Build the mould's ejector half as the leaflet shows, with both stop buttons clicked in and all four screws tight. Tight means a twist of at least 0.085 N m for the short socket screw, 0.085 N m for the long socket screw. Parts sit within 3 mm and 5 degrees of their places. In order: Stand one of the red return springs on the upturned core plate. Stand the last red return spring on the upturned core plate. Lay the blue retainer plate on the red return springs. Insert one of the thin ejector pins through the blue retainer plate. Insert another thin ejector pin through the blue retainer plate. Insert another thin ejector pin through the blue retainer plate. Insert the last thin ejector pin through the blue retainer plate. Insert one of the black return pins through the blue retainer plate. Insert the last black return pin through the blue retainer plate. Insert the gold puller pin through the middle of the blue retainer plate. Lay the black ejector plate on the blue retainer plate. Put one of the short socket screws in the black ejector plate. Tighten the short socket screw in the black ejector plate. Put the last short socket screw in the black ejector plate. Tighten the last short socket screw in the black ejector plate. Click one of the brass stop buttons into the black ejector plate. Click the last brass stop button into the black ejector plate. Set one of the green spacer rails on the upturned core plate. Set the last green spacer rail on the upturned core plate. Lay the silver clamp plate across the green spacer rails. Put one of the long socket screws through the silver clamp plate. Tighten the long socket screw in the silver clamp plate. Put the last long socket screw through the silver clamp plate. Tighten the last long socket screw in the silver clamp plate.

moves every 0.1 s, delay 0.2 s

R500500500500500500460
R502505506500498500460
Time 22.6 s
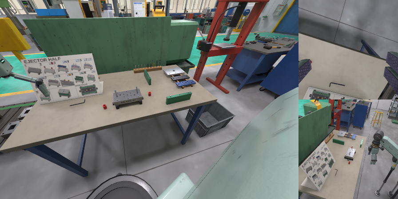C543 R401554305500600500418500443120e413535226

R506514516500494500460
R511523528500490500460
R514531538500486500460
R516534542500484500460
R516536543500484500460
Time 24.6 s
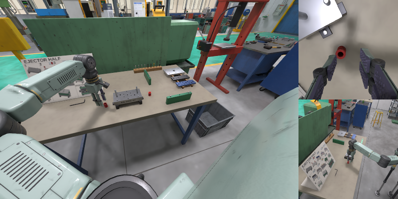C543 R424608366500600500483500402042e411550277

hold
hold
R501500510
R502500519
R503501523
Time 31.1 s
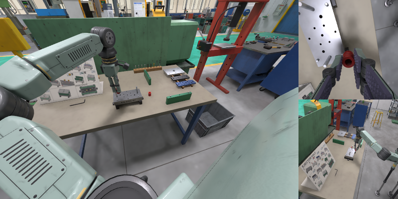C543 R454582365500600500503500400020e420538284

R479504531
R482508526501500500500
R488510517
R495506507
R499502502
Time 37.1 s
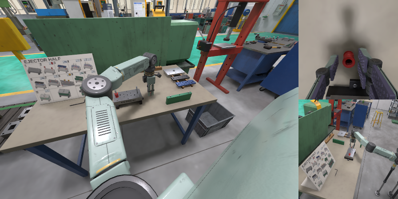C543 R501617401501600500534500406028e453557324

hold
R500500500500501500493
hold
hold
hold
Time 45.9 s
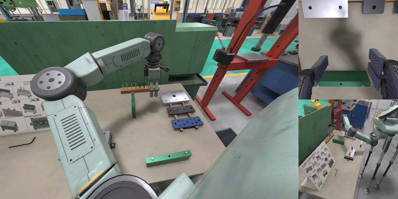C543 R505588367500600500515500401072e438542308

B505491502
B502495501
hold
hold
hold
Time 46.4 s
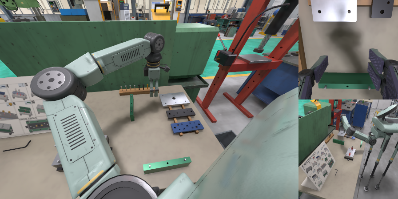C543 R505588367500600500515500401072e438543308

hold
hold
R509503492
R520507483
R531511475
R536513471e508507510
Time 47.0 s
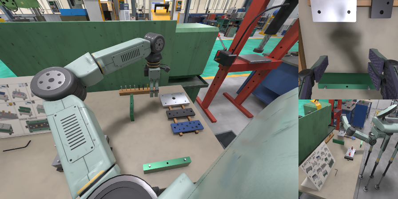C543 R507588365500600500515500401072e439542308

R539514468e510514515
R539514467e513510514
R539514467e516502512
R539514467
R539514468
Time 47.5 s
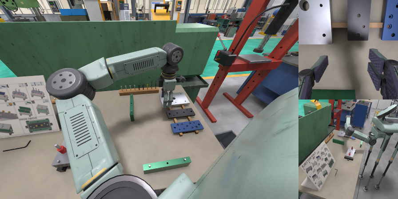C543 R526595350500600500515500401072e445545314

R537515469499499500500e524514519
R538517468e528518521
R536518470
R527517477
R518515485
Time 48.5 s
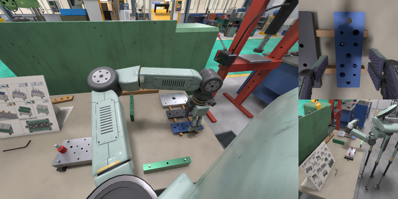C543 R552609327500600500516500401072e462550325

R499518499500501500500
R499521499
R500517500
R500510500
hold
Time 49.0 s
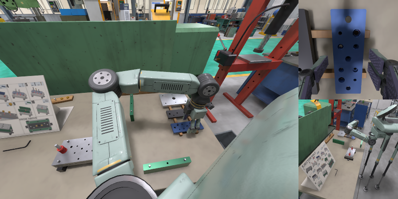C543 R552615327500600500515500401072e462553326

hold
R500499500500500500460
R500500500500500500460
R500500500500500500460
R500500500500500500460
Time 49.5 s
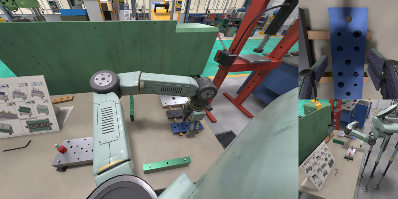C543 R552617327500600500515500401068e462553326

R500500500500500500460
R500500500500500500490
R500500500500500500490
R500500500500500500490
hold
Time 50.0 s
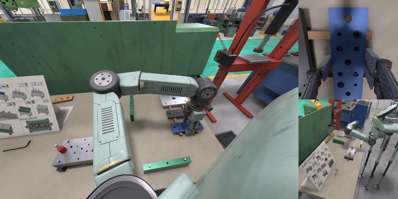C543 R552617327500600500515500401056e462553326

hold
R490490500
R480481499500498500500
R472479498500489499500
R469482498500478500500
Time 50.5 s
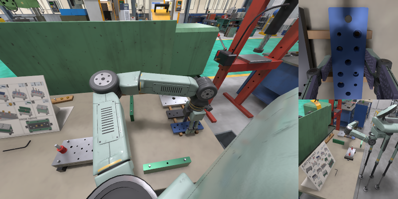C543 R549615327500600500515500401056e457552324

R466486498500470501500
R466488497500466501500e469497481
R462489497500465500500e465507480
R458489497500464500500e462504474
R455488497499464500500e462494466
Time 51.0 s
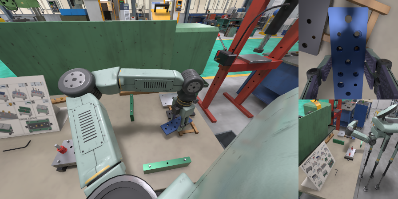C543 R533608325500600500557500418056e441549314

R453488497499464501500
R451488497500464501500
R452489497500465501500
R452488497500465500500e470496453
R452488497499465500500e472510460
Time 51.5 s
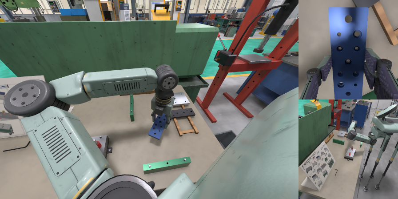C543 R509603324500600500595500470056e421545292

R451488497499464501500e474511459
R451489497500464501500
R452489496500465501500
R453488496500465500500
R453488497500465500500
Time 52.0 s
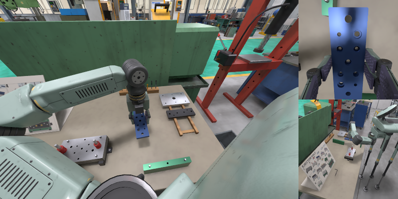C543 R483598322500600500594500534056e409547268

R451488497500465501500
R452488497499465501500
R452488497499465500500e500494464
R452488497500465500500
R452488496500465501500
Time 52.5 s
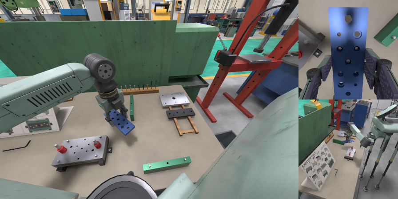C543 R459592321500600500555500583056e407543246

R453488496500465501500
R455488497500466501500e506492478
R465491498500474500500e500502488
R476493499500482500500e496510496
R488496499500491501500e496509500
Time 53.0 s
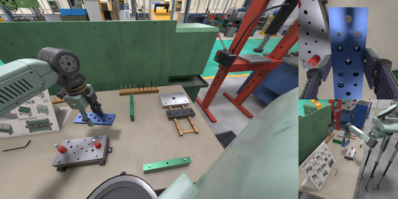C543 R434587319500600500496500600056e409541233

R496497500e498504501
Re500499501
hold
R501498498
R499497485
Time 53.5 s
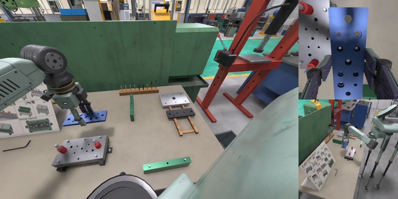C543 R430587318500600500485500599056e408543233

R498497470
R496499455500501499500
R496501449
R496504456
R498507469
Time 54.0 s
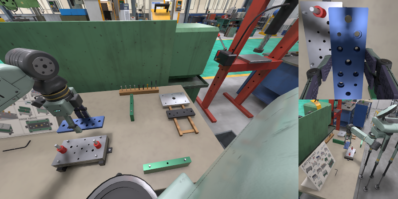C543 R429587305500600500485500599056e410547216

R499505484
hold
R500498500
hold
R500499500
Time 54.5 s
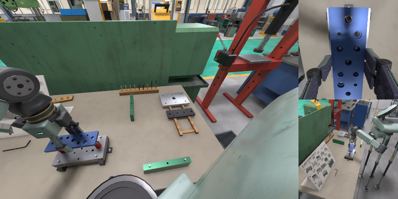C543 R428590294501600500486500599056e412551208

R500502500501501501500
R499505500
R499506500500501500500
R499506500
R500505500
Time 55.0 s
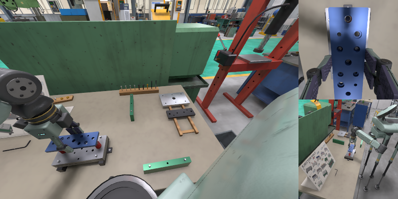C543 R427592294500600501487499599056e412552207

R500505500
hold
hold
hold
R501504501
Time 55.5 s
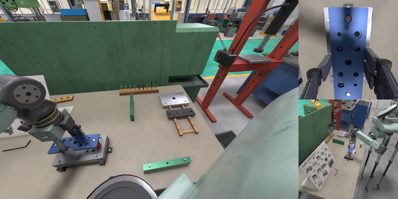C543 R427595294500600500487500599056e412553207

R501509501
R500510501
R500506500
hold
R500501500500501500510
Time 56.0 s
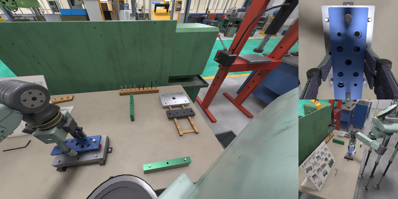C543 R427599294500600500486500599056e411555207

hold
hold
hold
hold
hold
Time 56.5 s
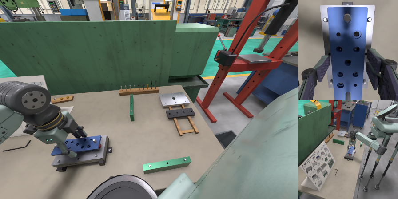C543 R427599294500600500487500599066e411555207

R501489504
R502479511500500500460e497490513
R505480528500500500460e492485531
R509490545500500500460e489483547
R511497555500500500461e489483557
R511499556e492487558
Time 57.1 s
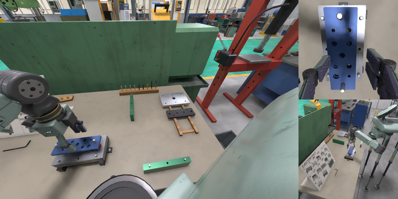C543 R429593302500600500487500599058e408549219

R511500556
R511501557
R510501557
R510501556
R511501557
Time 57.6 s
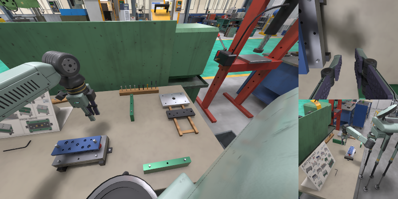C543 R434593331501600499487501599023e407544249

R511501556
R510501555
R510501555
R510501557e521508553
R510501556
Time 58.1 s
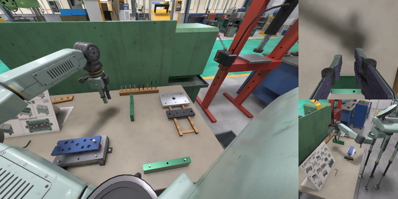C543 R440593360501600499487501599023e414543278

R511502557
R510502557
R510503556
R510504554501500501500
R508509543
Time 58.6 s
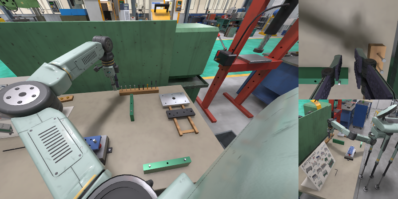C543 R446593389501600499487501599023e431548305

R505513528
R501510514
hold
hold
hold
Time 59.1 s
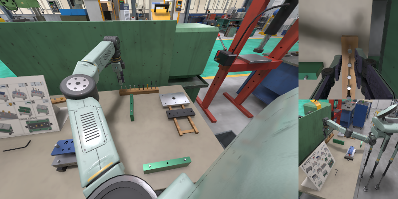C543 R449597405500600500487501599023e443552317

hold
hold
R500509500500501500500
R499517501
R499519501
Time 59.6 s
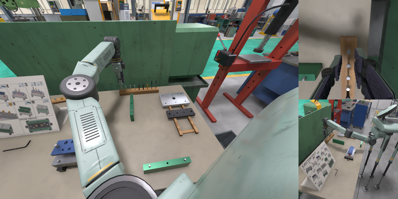C543 R449597405500600500487500599023e443553316

R500514501
R501508500500501500500
hold
hold
R500500500500500500485
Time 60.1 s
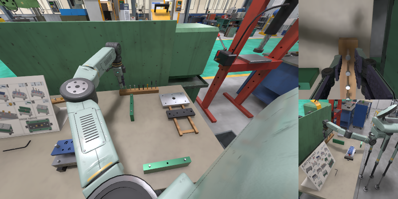C543 R449604406500600500489500599023e441556316

hold
hold
hold
hold
R500500500500500500497
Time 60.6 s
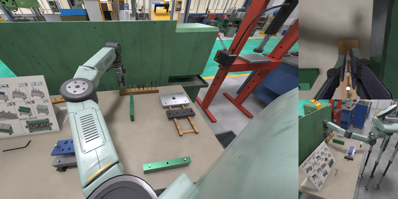C543 R449604406500600500489500599009e441556316

hold
hold
hold
hold
R500492500
R500485500
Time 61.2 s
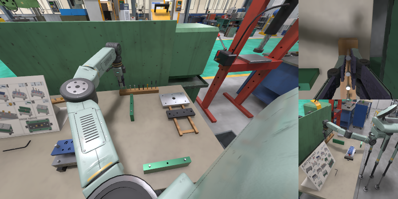C543 R449604406500600500489500599008e441556316

R500480499
R500481496
R496481482
R491481465
R487483452500499500500
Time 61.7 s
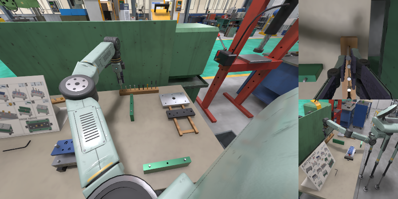C543 R448595403500600500489500599008e440551314

R487486447
R486489444
R486490443
R486490443
R487490443499499499500
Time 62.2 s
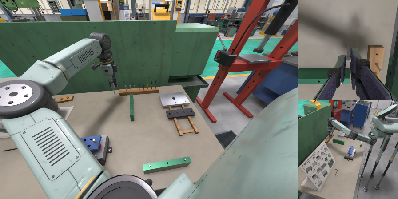C543 R441588376499600501488499599008e420543289

R487490444e480495448
R486491443e483497448
R486491444e486499447
R486491443
R486491442
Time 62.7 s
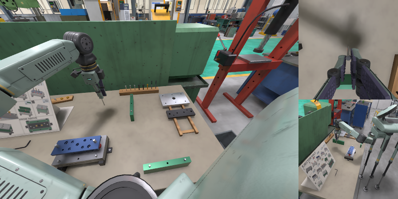C543 R434583347500600501487499599008e410540261

R486491442
R486490442499499500500
R487491443
R486493442e504511445
R486495443e505516448
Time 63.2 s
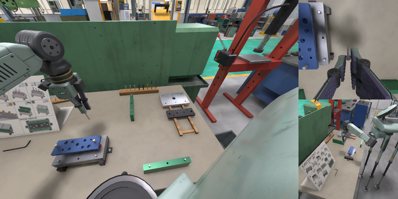C543 R428578317499600501486499599008e409540231

R489500454e506515458
R493505469
R496505483
hold
hold
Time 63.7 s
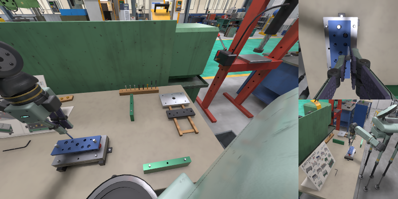C543 R423578297499600501486499599008e412547212

hold
R499505500499500499500
R498510499
R499512499
R500510499
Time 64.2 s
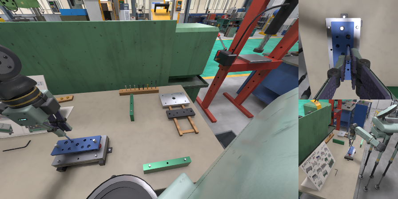C543 R422580297500600499486501599008e411548212

R500506500
R500503500
hold
hold
R500506500
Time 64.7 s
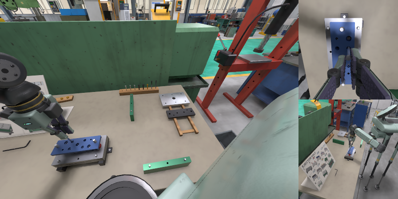C543 R422583297500600500486501599008e411549211

R500513500
R500516500e502500495
R500516500e506492493
R500516500e505494494
R500516500
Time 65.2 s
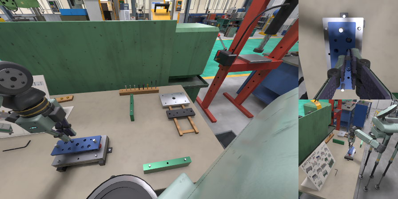C543 R422589297500600499486501599008e412549209

R500515500
R500512500
R500507500
R500503500500500500509
hold
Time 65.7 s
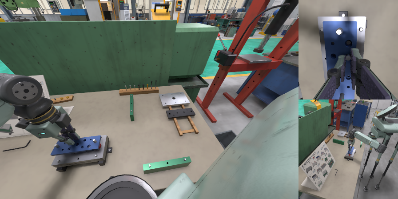C543 R422596297500600500486500599008e412550208

hold
hold
hold
hold
R503492508
R506484519500500500506
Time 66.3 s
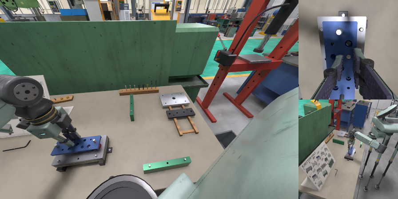C543 R422596297500600500486501599017e412550208

R511485535
R514493547
R516498553
R517499554
R517500554e492503558
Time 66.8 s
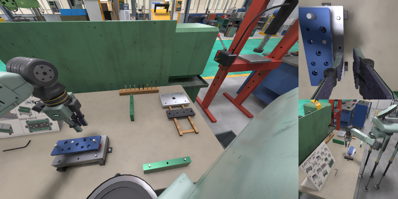C543 R428591315501600499486501599020e409542228

R517501553e492513560
R517503555e498510559
R517502553
R517501554501501501500
R516501554
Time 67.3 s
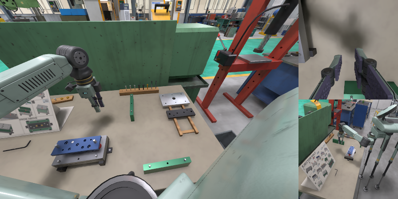C543 R437592343501600499486501599023e408544259

R516502554
R516502553
R517501554
R517501554
R516502553
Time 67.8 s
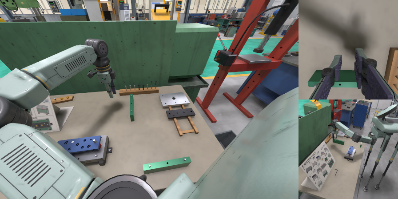C543 R446592371500600499487501599023e418544287

R516503555
R516505554
R515506551
R512509542
R508511529
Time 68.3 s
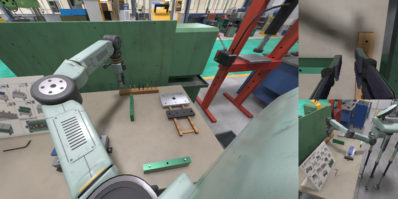C543 R454594399500600498487502599023e439549312

R503508514
R500503505
hold
R500500500501501500500
R500500500
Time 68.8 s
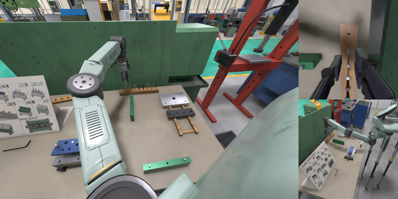C543 R457597407500600499487501599023e447552319

hold
hold
hold
R499509500
R499517499
R499519499
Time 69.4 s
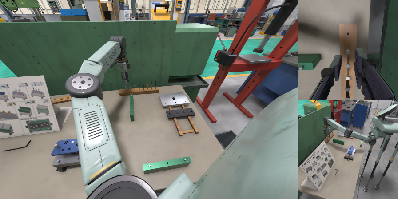C543 R457597407500600500488500599023e446553318

R500514500
R501508500
hold
hold
R500500500500500500484
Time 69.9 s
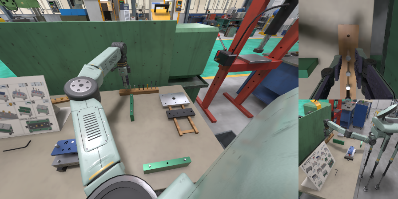C543 R457604406500600500488500599023e443555318

hold
hold
hold
hold
hold
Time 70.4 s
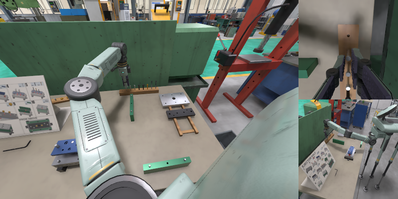C543 R457604406500600500488500599009e444555318

hold
R500500500500500500497
hold
hold
hold
hold
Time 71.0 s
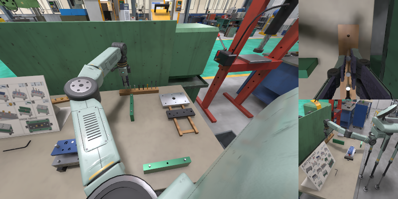C543 R457604406500600500488500599008e444555318

R500492500
R500485500
R500480500
R500481497
R496480483
R492481465
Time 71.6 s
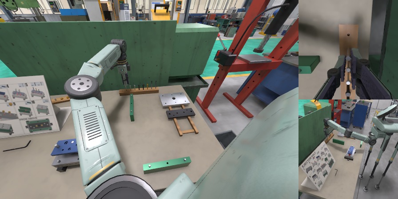C543 R457598406500600500488500599008e445552318

R489483452
R489487447
R488488443
R488489443499499499500
R488490443e470493452
